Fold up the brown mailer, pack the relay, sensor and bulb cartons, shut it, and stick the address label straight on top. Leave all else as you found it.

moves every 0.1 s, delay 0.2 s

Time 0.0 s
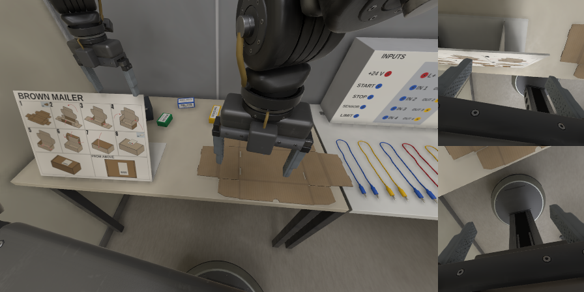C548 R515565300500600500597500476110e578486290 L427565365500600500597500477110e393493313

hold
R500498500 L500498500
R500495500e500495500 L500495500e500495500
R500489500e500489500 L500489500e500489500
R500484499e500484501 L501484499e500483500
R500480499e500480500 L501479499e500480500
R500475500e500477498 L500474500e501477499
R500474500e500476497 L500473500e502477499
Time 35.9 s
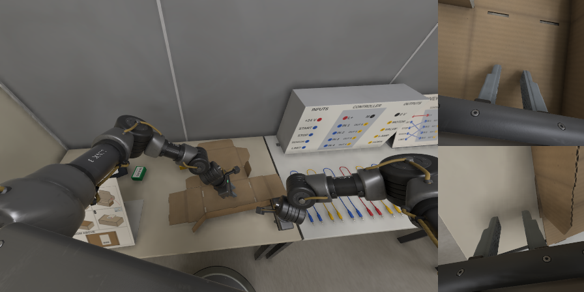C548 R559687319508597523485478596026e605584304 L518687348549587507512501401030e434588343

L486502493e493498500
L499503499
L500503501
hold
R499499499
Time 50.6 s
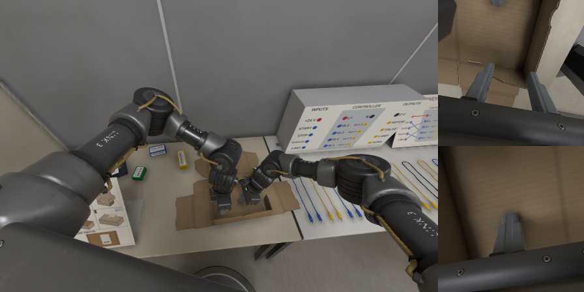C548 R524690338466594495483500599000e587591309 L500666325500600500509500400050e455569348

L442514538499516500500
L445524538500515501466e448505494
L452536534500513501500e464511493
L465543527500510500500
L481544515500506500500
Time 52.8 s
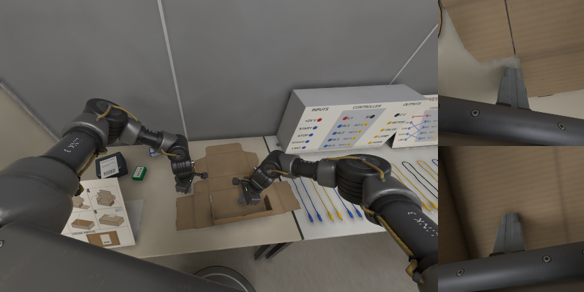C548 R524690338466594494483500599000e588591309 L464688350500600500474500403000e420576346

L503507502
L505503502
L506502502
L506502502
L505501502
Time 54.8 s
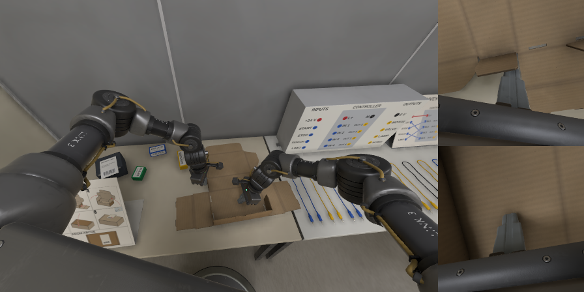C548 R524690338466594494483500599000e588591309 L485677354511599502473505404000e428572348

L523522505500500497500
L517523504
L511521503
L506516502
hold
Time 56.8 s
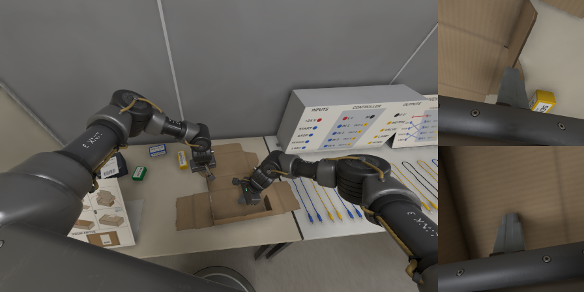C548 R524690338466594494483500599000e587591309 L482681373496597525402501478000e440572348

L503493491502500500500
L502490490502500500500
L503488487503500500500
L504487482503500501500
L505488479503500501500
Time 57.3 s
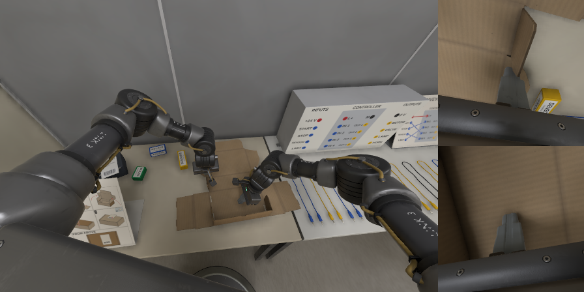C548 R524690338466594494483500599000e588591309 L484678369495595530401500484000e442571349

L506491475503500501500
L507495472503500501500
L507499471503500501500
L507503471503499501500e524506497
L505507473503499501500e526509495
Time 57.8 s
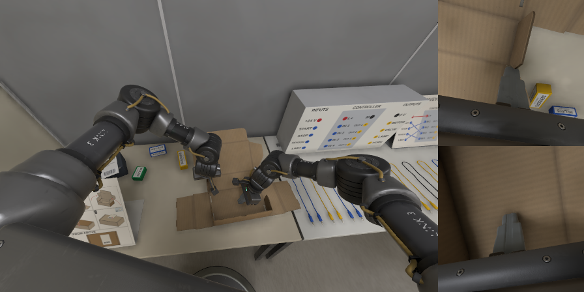C548 R524690338466594494483500599000e587591309 L486672359494592538401500484000e446569349

L505509478502500501500e525507495
L503510483501500500500e519507495
L502509488501499500500
L501508494
hold
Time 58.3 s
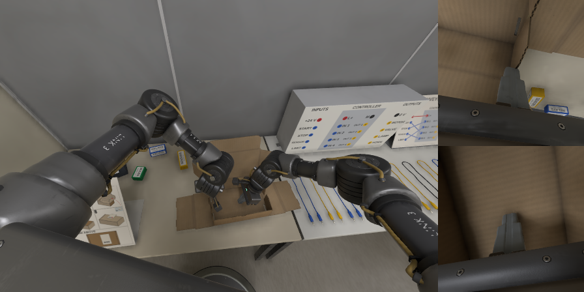C548 R524690338466594495483500599000e587591309 L489672347493589545401500484000e458571347

L500505501499500500500
hold
hold
R505493497505483495510 L500504502
R509478495512467491513e496465515 L500503503499499500500
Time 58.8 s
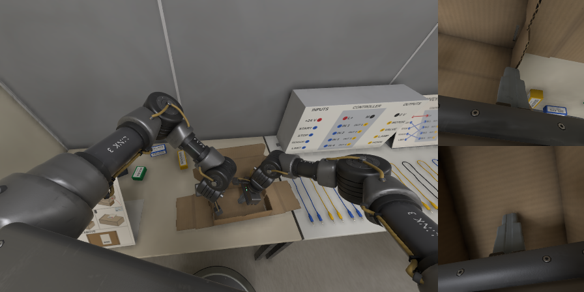C548 R524690338466594494483500599000e588591309 L489673345493589546401500484000e460572346

R513466497515458489500 L499503504
R519464496515458489513 L499503503499499499500
R525466497515458489500
R529469499515458489506
R531475502514458489500
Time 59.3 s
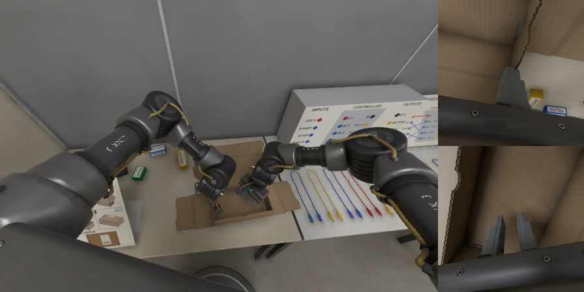C548 R531677335484599501429488570019e588575314 L489672346493589545401500484000e460571346

R532483506514459489507e518478497
R534499512514459490500e525499492
R532516517513463491500e526517489 L499504500
R522536519509475494500e517538488
R509548518505488497500e502545491
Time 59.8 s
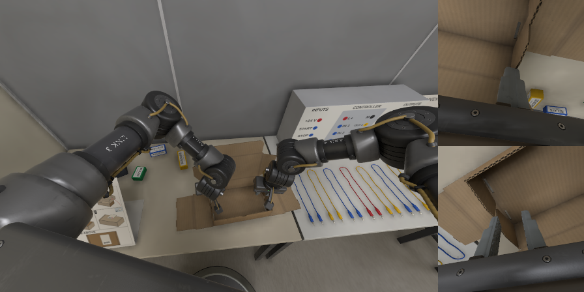C548 R547669338495598520400495500032e596560314 L489672346493589545401500484000e459571346

R501548514501496499500
R498538510501499499468e489532496
R498520506e495520496
hold
hold
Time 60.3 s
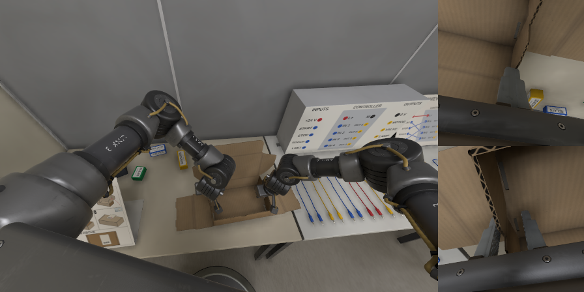C548 R552689345496597525402501482028e597579310 L489672346493589545401500484000e459571346

R499501500
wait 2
R500503500
R500505500 L499503500
R500508500 L500498501
R500510500 L499493498498500500500
R500510501499500500500 L485488486492506500500
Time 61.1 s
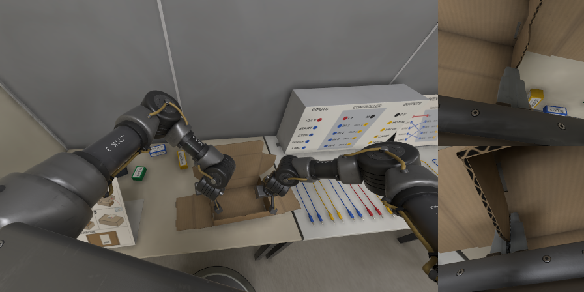C548 R551690346496597526401500483003e597581310 L489672346493589545401500484000e459571346

L467488473485511501500
L453496466483514501500
L447506465482514500500e423505500
L444514466482514500500e411517491
L444519470482514500500e411518482
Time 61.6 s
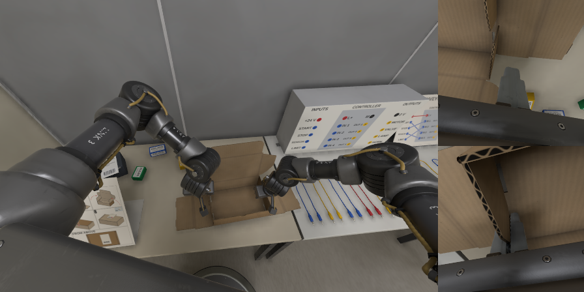C548 R551690346495596526401500483003e597581310 L478668337497595531400497497000e443566350

L448528474484513500500
R501509501 L456535479487511500500e437526472
L472538487492507500500e461530476
L489534496e486526485
L499522501499501500500e498515494
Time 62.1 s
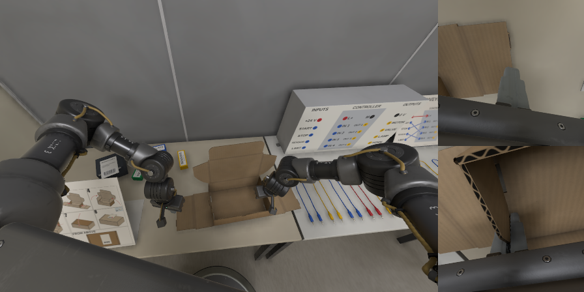C548 R551690346496596526401500483003e597582310 L451679321500600503402499521000e403576341

R501509501 Le501506498
L501501502
hold
hold
L502506501499499500500
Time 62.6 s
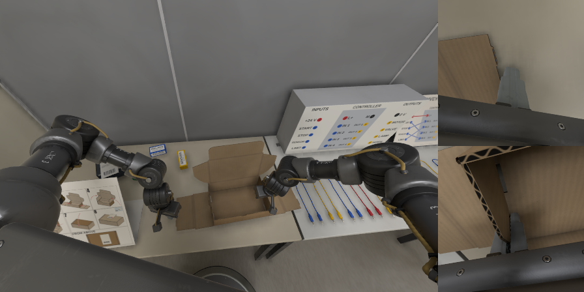C548 R551690346495596526401500483003e597581310 L448688320500600500403500523000e399583337

L504511501
L504510501
L503506501
L504502502
L507501502
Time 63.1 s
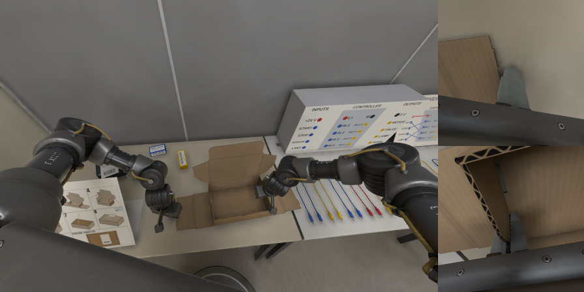C548 R551690346496596526401500483003e597581310 L449691320500600500403500522000e400585337

L507501503
L505501503
L504498503
R501509501 L504494502501499500500
L505488502506496501500
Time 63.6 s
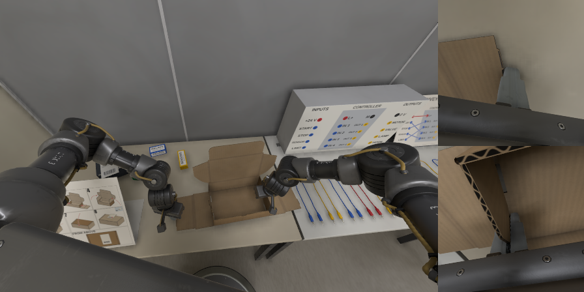C548 R551690346496596526401500483003e597581310 L451692320500600500403500523000e403586338

L506484502511492501500
L509480502514486500500
L511477501516481499500
L517472502514480498500
L525464504510481496500e569477521
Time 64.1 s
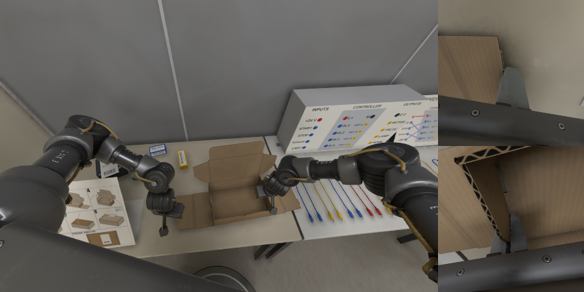C548 R551690346496597526401500483003e598581310 L452685320497599512401496511000e407585340

L532460508507485497500e583457523
L537461510503490498500e577448515
L526472507501496497500e534468507
L502490500500500492500
L480504494499503488500
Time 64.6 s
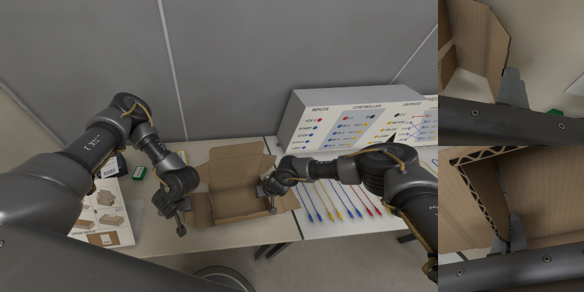C548 R551690346496597526401500483003e597582310 L464667321495596527402500482000e440571349

L472509492499503487500e401518483
L477511492500503487500e388524464
L485516494501501488500e386534443
R500508500 L487521498502500489500
L486522501503499490500
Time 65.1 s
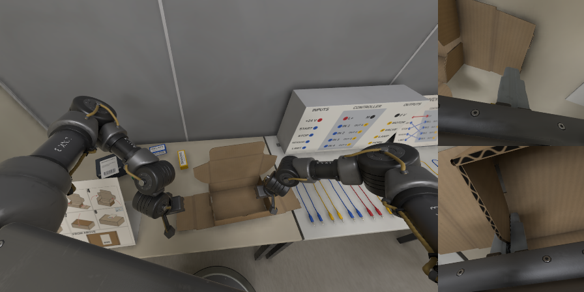C548 R552690346496597526401500483003e598581309 L458667318514596525403518485000e408575342

L485522502503499490500
L487522502503500490500
L491527502503499488500
L495533502503499487500
L497527502503499490500
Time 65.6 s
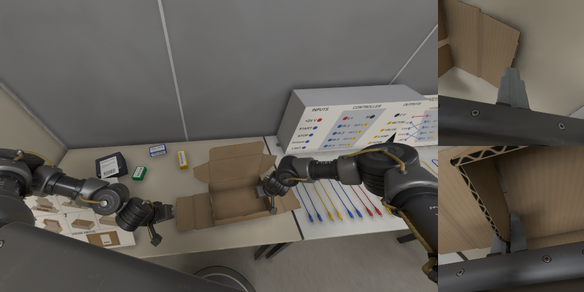C548 R551690346496597526401500483003e597582310 L451679316529591528407534484000e370589311

hold
L501503502
L501500502500500499500
hold
hold
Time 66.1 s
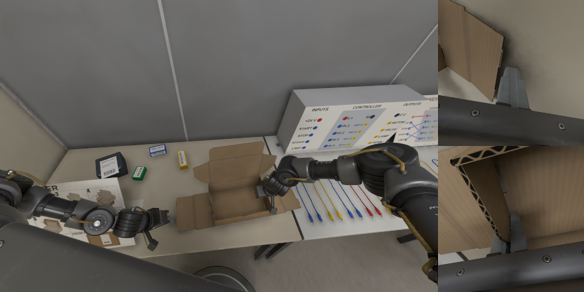C548 R551690346496597526401500483003e597582310 L450689317540586532413546484000e366594302

L505504499494501509500
L508507498489502518500
R500508500 L509503504492502516500
L507500505497501507500
L506494502500500495500
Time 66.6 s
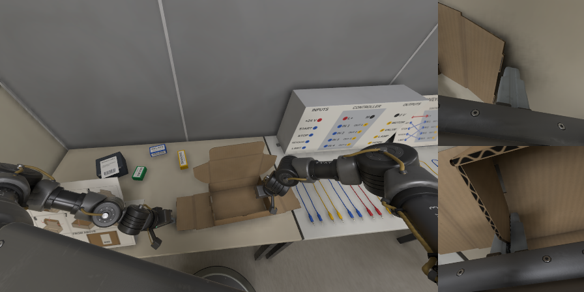C548 R552690346496597526401500483003e597582310 L451690316531592525408536483000e372595309

L509485502502500486500e482492485
L515474504504500480500e476488479
L521467506504500478500e478488480
L526463507503500484500e489491492
L526465507e501493507
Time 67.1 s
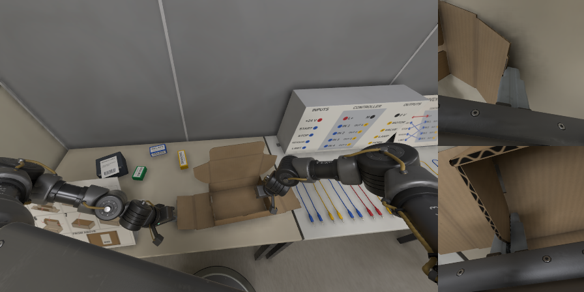C548 R552690346496597526401500483003e598582310 L455685317540588525412545484000e370592308

L519477505
hold
hold
hold
L515494504498502499516
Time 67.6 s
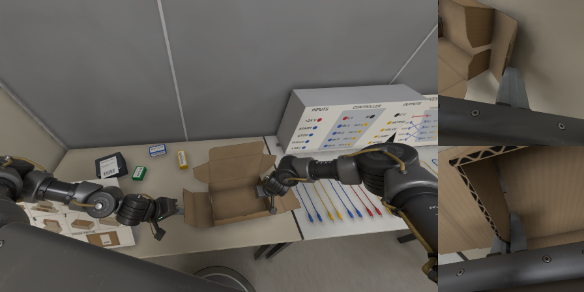C548 R551690346496597526401500483003e597582309 L464671319552581527419557485000e367589308

L529489506495504499536
L538491508491505500500
L538497509490506502540
L536502509492505499540
L533507508496503496540e526508517
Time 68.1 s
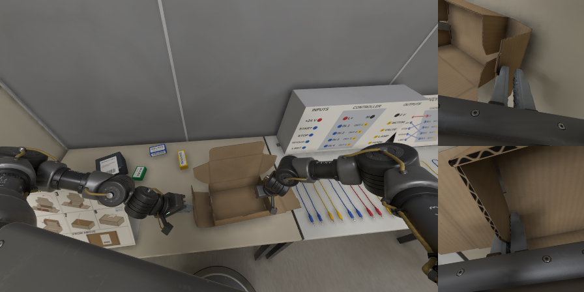C548 R552690346496597526401500483003e597582310 L474668320554582519419557485016e375589317

L528512506499501495531e519514507
L525514505500500496507e519516505
L526514505499500505500
L526511505497501513500
L519505506498500511500
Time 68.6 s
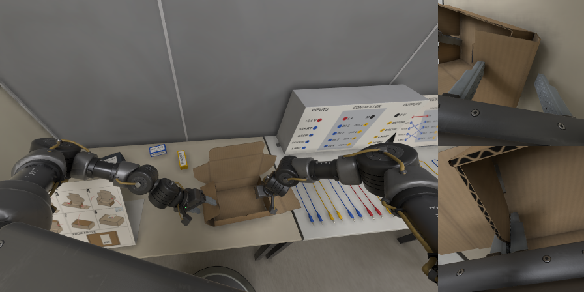C548 R551690346496597526401500483003e597582309 L490671323559580511422560485075e389593326

L507502504
hold
hold
hold
hold
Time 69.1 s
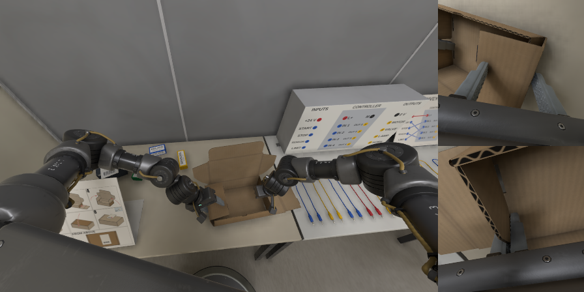C548 R551690346496597526401500483003e597582310 L496674325549586509415550484066e403593335

hold
hold
L505507500496501516500
L508512501493501532494
L509514505494500536500
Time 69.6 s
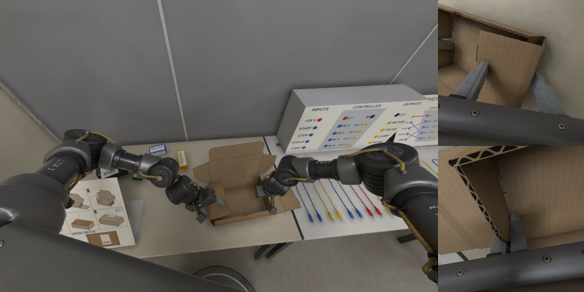C548 R551690346496597526401500483003e597582310 L496674325549586509415550484066e403593335

L502517504496499532486
R500508500 L495518501497499522500
L492517500498500510489
R500508500 L492515500
L493513500500501501490
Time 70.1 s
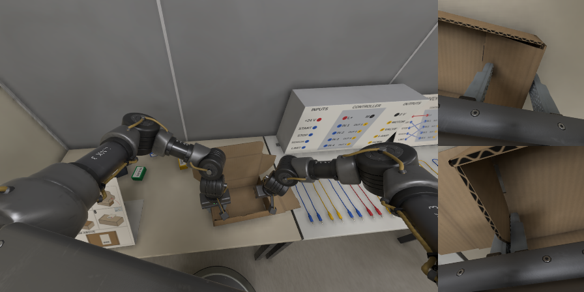C548 R551690346496597526401500483003e596582310 L497681325503600500402503482052e443587344

L494510500500500501488
L493507500500500501485
L494504500500500500500
L493504500500500501490
L494504500499500502490
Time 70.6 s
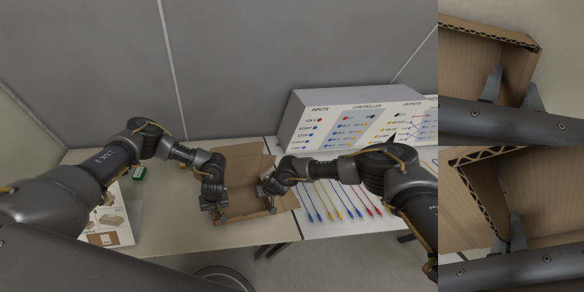C548 R551690346496597526401500483003e597582310 L495686324501600500402501482025e443590343

L494505500499500503490
L495507500499500503490
L495510500500500504490e507502499
L495513500500500503490e507504498
L495516500499500503500
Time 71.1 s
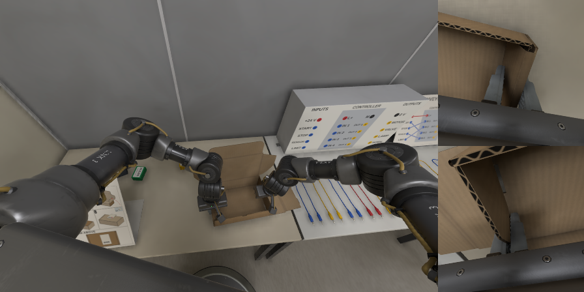C548 R551690346496597526401500483003e597582310 L494685324503600500402503482020e440590343

L495517500
hold
hold
L496513500
L496508500
L496504500
